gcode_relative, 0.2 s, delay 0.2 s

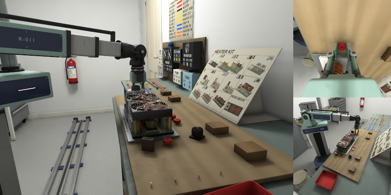R 224 613 37, 0 0 -100, 60 80 0, 23. Base. Camera 829 -141 276, -58 78 -24, 81 59 -3

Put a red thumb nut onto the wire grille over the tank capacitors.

G91 G1 X4.0 Y-1.2 Z32.2 A1.9 B-0.9 C7.1 S14.3
